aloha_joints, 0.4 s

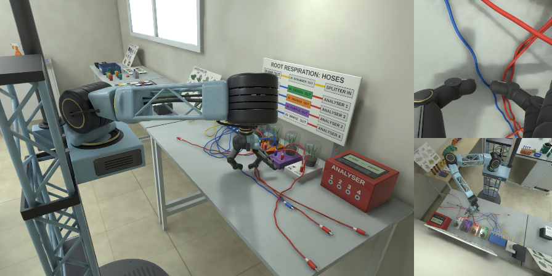R joints 58 79 71 118 88 -68 -92, 635 -63 30, 5 -3 -100, 88 -48 5, 22, tips 0 -24 158, 30 125 157, 0 22 160, -30 125 157. Torso joints 608. Base. Camera -23 -839 659, 46 78 -43, 86 -51 0
[1.006, 1.379, 1.233, 2.052, 1.533, -1.183, -1.613, 0.15, 0.000, -0.024, 0.158, 0.030, 0.125, 0.157, 0.000, 0.022, 0.160, -0.030, 0.125, 0.157, 0.608, 0.000, 0.000, 0.000]

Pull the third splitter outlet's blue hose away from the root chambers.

[1.001, 1.390, 1.217, 2.045, 1.516, -1.173, -1.611, 0.15, 0.000, -0.024, 0.158, 0.030, 0.124, 0.157, 0.000, 0.022, 0.160, -0.030, 0.124, 0.157, 0.608, 0.000, 0.000, 0.000]
